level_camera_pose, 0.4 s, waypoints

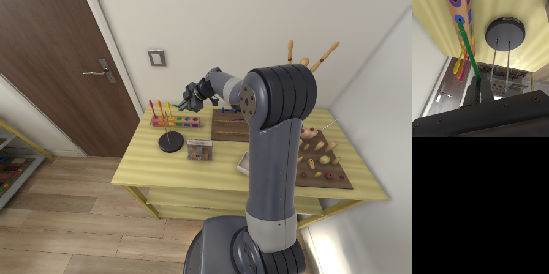R -113 453 558, -68 71 19, 16 39 -91, 6. Base. Head 4 50. Camera 662, 0 77 64, 100 0 0
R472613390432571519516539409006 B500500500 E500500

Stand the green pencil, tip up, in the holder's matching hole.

R466615403403525496508513401000 B500501500 E500499
